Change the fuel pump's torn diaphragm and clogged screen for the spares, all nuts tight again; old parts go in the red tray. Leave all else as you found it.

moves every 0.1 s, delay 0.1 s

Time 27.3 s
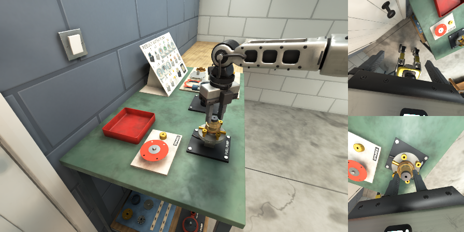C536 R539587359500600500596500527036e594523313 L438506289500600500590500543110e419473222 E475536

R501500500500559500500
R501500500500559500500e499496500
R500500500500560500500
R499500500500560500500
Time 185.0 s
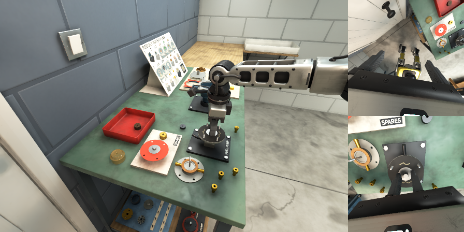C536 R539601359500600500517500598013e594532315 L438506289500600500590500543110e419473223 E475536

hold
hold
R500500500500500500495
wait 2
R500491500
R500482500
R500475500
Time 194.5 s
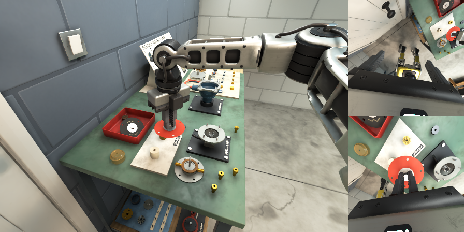C536 R501585347500600500581500558011e569524324 L438506289500600500591500543110e419473222 E475536

R553500516
R552500515
R549500515500501499500
R542501513
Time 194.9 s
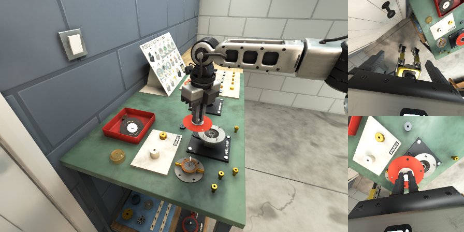C536 R527585355499600500582501557011e587527318 L438506289500600500590500543110e419473222 E475536

R533502510e518501489
R520506506
R508509503
R501507501
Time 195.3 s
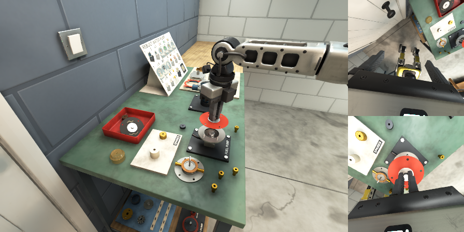C536 R538586359500600500582500557011e595528314 L438506289500600500590500543110e419473223 E475536

hold
R500500499
hold
R500501500
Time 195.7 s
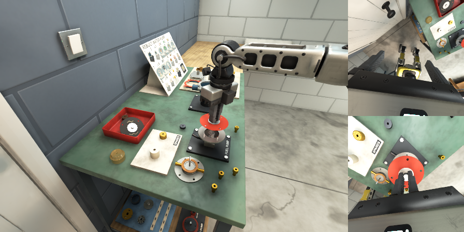C536 R539588359500600500582500557011e595528314 L438506289500600500591500543110e419473223 E475536

R500505500
R500510500
R500513500
R500513500
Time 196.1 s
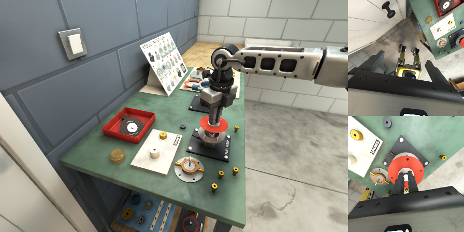C536 R539591359500600500582500557011e595529314 L438506289500600500591500543110e419473223 E475536

R500512500
R499511500
R499509500
R500507500
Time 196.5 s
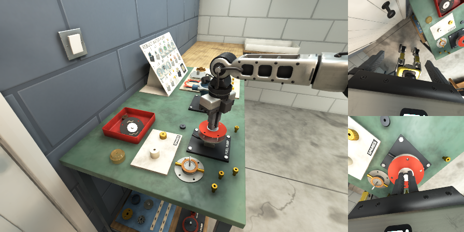C536 R539596359500600500582500557011e595531314 L438506289500600500590500543110e419473223 E475536

R500506500
R500507500
R500508500
R500508500
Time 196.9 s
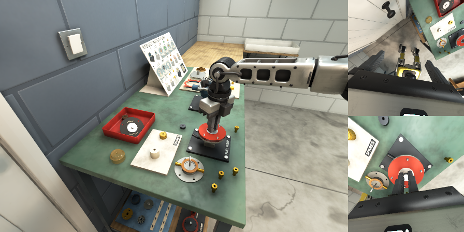C536 R539599359500600500582500557011e594532315 L438506289500600500590500543110e419473223 E475536

R500505500
hold
hold
R500500500500500500514
hold
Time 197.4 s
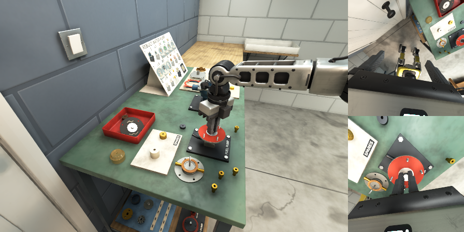C536 R539601359500600500582500557011e594532315 L438506289500600500590500543110e419473223 E475536

hold
hold
R500496500
R500487500
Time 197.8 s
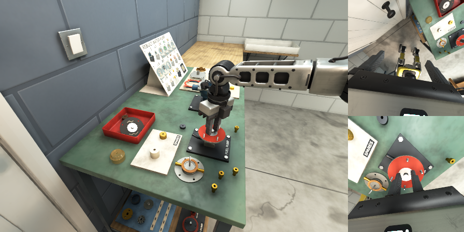C536 R539601359500600500582500557025e594532315 L438506289500600500590500543110e419473223 E475536

R496482494
R488483483
R479488473
R472495465e494492503
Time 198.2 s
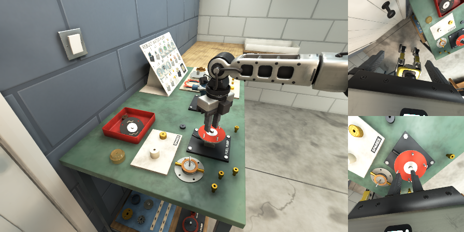C536 R535594354500600500583500557025e595531314 L438506289500600500590500543110e419473223 E475536

R470500461500500500497
R470500461
R474501466
R478502472
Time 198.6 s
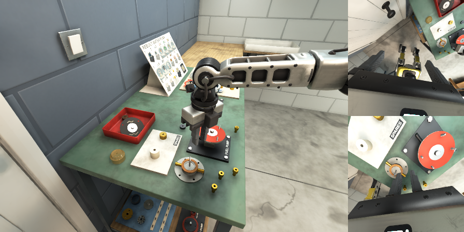C536 R523594338501600501582499557022e591528316 L438506289500600500590500543110e419473223 E475536

R485504481
R493508491
R498508497
R500504500
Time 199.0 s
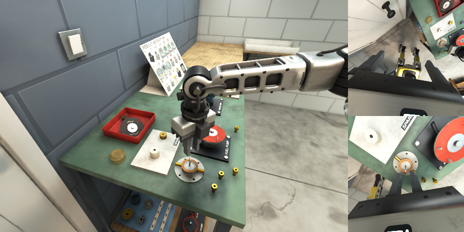C536 R517596331500600500583500556022e587529318 L438506289500600500590500543110e419473223 E475536

R500501500
hold
hold
R500506501
R500512501
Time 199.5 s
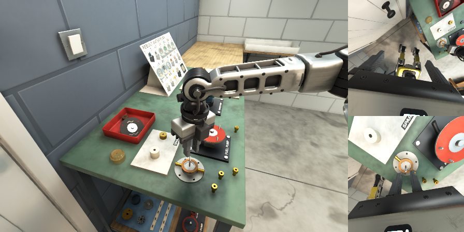C536 R517597331500600500582500557022e587529318 L438506289500600500590500543110e419473222 E475536

R500515500
R500515500
R500516500
R500515500
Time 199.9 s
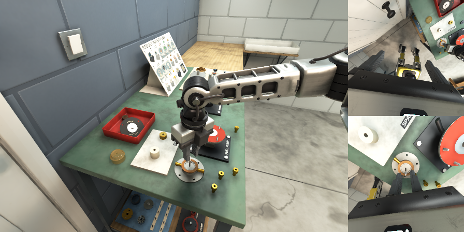C536 R517602331500600500582500557022e586532319 L438506289500600500590500543110e419473222 E475536

R500513500
R499509500
R500505500
R500502500
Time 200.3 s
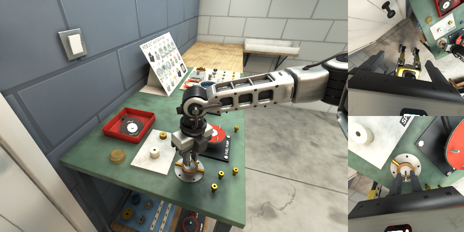C536 R517608331500600500583500556022e586534319 L438506289500600500590500543110e419473222 E475536

R500501500
R500500500500500500477
R500500500
hold
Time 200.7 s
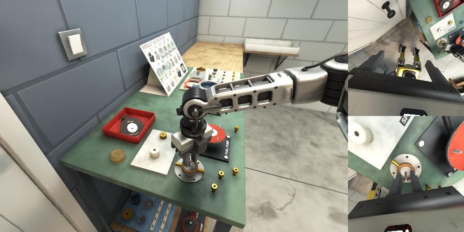C536 R517609331500600500583500556018e586534320 L438506289500600500590500543110e419473222 E475536

hold
hold
hold
R500491500
R500482500e503489498
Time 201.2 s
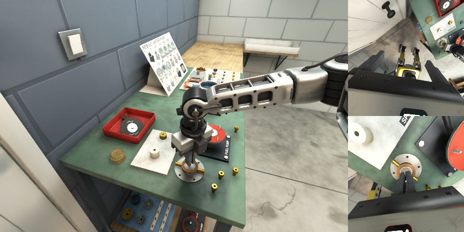C536 R517609331500600500583500557004e586534319 L438506289500600500590500543110e419473223 E475536

R500474500
R500469500
R501467501
R503468504
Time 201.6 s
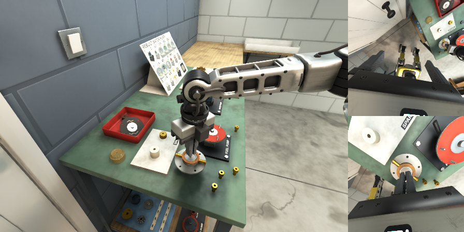C536 R517596331500600500582500557004e587529318 L438505289500600500591500543110e419473223 E475536

R509471512
R516474522
R524484531
R529494537
